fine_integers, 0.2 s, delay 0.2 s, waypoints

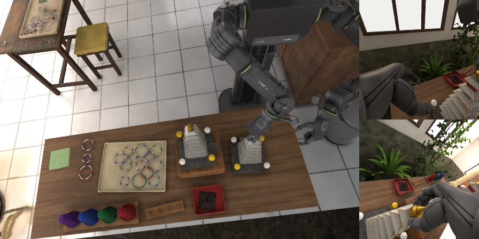R 554 -118 1124, 0 0 -100, 59 -81 0, 28, tips 14 19 104, 21 59 105, 5 59 105, -9 36 48, -18 35 43. L 558 46 1114, 2 -64 -77, -100 -3 0, 28, tips 12 -11 104, 12 -67 105, 5 -36 62, -8 -34 55, -18 -33 50. Base. Camera 892 -303 2073, -41 -13 -90, -1 99 -14
55372,-11797,112399,29842,9763,-48,2765,1389,1871,10445,2055,5901,10517,468,5891,10482,-850,3568,4751,-1842,3518,4291,55752,4587,111449,18434,-17965,6744,2832,1232,-1098,10413,1248,-6748,10543,536,-3634,6208,-807,-3407,5519,-1806,-3304,5000,0,0,0

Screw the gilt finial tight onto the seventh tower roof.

55233,-11832,112369,20969,23468,-38,3239,1278,1674,10444,2054,6098,10518,466,6078,10482,-848,3420,5314,-1845,3392,4650,55736,4546,111430,18468,-17950,6752,2891,1237,-1097,10413,1250,-6806,10541,535,-3713,6140,-809,-3405,5472,-1782,-3257,4977,-24,53,5
